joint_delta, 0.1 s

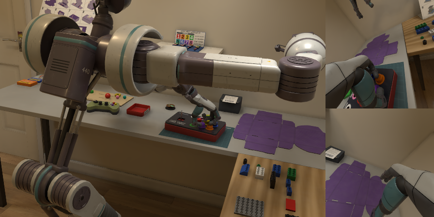R joints 122 84 -90 95 77 -60 23, 712 -633 284, 0 0 -100, 99 -16 0, 119, tips 21 -14 152, 30 130 154, 6 130 155. L joints 94 12 -91 108 37 -66 52, 565 -271 57, 2 -2 -100, -65 76 -3, 18, tips 24 -31 133, 26 -84 131, 9 -55 93. Torso joints 439. Base. Camera -881 -785 729, 83 43 -36, 48 -88 5

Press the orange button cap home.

R500498500496502500498500t500500500 L497495491489506497494503t500500500i498496507m500500500 T499 B500500500
